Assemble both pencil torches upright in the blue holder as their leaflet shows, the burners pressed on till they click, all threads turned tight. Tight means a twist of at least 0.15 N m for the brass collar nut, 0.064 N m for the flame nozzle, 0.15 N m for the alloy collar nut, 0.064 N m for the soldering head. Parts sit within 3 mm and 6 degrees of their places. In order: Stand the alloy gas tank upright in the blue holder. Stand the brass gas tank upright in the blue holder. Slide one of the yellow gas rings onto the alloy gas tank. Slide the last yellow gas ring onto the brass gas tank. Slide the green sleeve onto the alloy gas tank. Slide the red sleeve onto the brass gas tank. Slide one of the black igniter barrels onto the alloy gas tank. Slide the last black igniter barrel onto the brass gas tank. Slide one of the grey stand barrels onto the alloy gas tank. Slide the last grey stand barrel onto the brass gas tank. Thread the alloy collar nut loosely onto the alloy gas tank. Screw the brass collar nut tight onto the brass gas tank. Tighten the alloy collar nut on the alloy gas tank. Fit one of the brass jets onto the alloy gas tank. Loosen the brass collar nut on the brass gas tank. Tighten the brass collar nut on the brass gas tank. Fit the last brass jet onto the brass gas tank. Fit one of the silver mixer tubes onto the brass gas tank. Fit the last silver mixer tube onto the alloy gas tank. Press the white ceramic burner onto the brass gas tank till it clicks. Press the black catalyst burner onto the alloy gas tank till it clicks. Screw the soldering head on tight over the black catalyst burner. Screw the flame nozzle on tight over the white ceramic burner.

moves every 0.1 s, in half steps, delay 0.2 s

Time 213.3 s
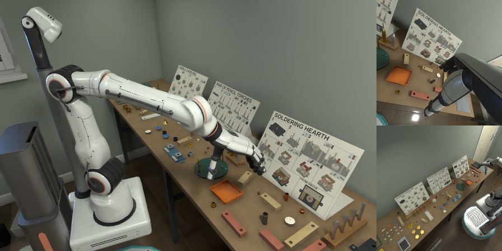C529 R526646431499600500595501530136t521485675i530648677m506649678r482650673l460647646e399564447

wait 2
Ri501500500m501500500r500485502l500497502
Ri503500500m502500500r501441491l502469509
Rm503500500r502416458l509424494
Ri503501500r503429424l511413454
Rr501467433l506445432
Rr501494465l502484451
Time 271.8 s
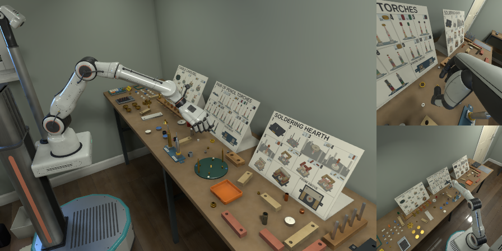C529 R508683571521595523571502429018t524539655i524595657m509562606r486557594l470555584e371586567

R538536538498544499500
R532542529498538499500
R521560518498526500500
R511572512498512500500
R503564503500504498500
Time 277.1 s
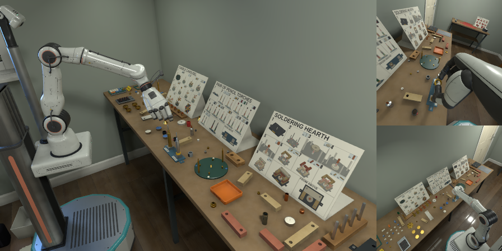C529 R460660564529595512539500408009t524545655i526585656m509563592r486560582l470558575e330565566

R498526499t501503499i500498500m500499502r500500501l500500501
R500514498m500499503r500499502l500499502
Rm500499503r500499503
Rm500500502l501499502
hold
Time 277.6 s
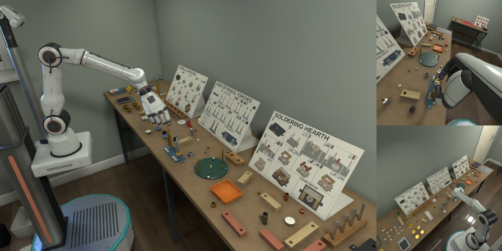C529 R459666563528595512539500408008t525544655i525586657m509562594r486559584l469558576e330565566

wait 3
R492510500504500501500
R487526499506500501500
R489544498
R496554499
R498554500
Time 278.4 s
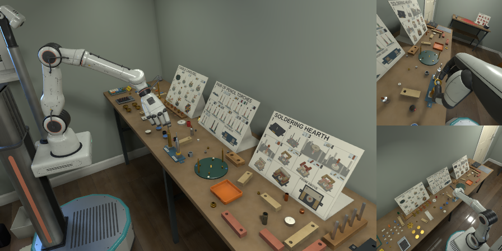C529 R458670563528595515539503408008t525545655i525586657m509563595r486559585l470557577e331565566

R498544500
R498534500
R500528498
R498544499
R498558499t500502499m500500501r500500501
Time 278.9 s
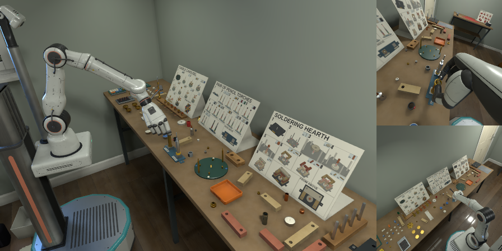C529 R457683563528595515539503408008t525545655i525586657m509563595r486559585l470557577e336567567

R498568500
R500566500
R498554499t500503499i500497498r499500500
R498532499t500504499i500496498m500500499r499500499
R498514500i501495498m500500498r500501498l500500499
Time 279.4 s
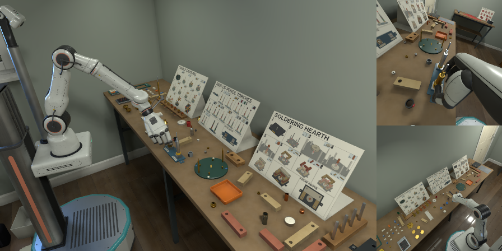C529 R457698563528595515539503408009t524544655i525586657m509563596r486559586l470557577e345570568

Rt501503499i501497499m500500499
hold
Ri500497499m500500501r500500501l501500501
Rt500502499i500498499
R500498498t500501500i500499500r500499500l500500501
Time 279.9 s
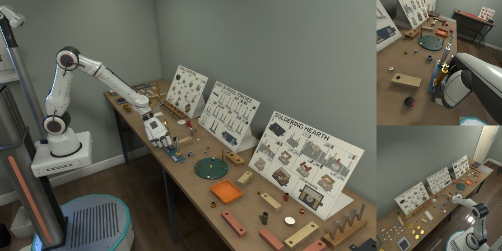C529 R457703563528595515539503408008t525545654i526585657m509562595r486559584l469557577e348571569

Rt500499500i500501500m500500499r500500499l500500499
Rt500499500i500501500
R498494500t500498500i500502500
R498476500t500497500i500503500
R498454499t500495500i500507500m500500502r500500501l500500501
R500428498t500497500i499506500m500499506r500499503l501498503
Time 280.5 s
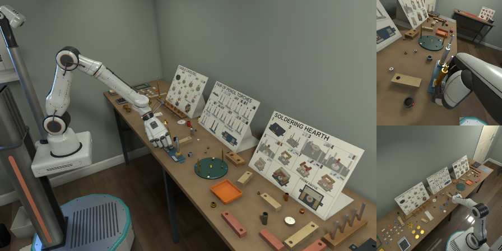C529 R457702563528595515539503408011t524543655i525587657m509562595r486559584l469557577e346571569

R498412499t500499500m499499508l501499506
R498406500m499500507r499500503l501499506
R498406500m500500505r499500503
R500406500r500500503
R498412499m500500502r500500503l500500501
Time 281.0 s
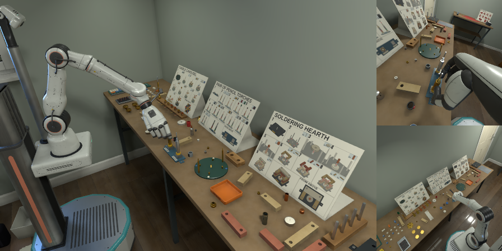C529 R457683563528595515538503408017t524539655i524594657m509561602r486558588l470556582e336567567

R498434499r500500503l500500501
R500454500
R500478500r500499502
R500492500
hold
